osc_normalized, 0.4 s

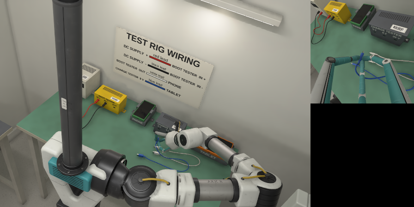R 492 -141 125, 37 50 -78, 4 -85 -52, 2, tips 0 -14 198, 5 1 200, -2 1 199. Base. Camera -427 -312 1233, 71 18 -68, 38 -91 16

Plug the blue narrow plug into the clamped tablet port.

[-0.011, 0.025, -0.005, 0.025, 0.007, -0.058, 0.83, 0.000, 0.000, 0.000, 0.000, 0.000, 0.000, 0.000, 0.000, 0.000, 0.000, 0.000, 0.000]
